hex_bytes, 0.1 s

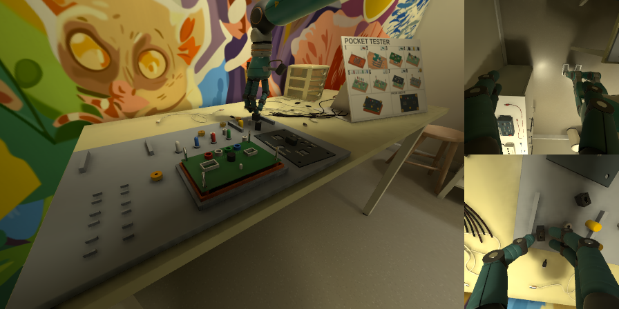R 83 148 555, 0 100 -1, -66 -1 -75, 22, tips 0 -20 145, 12 19 147, -12 19 147. L -557 -180 -146, 0 100 0, 86 0 52, 126, tips 0 75 145, 12 -74 147, -12 -74 147. Base. Head -31 31. Camera 206, 0 51 86, 100 0 0

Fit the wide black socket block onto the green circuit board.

800800800800800800D2B800800800800800800800800800800800800800800800000800800800800800800800800800800800800800800
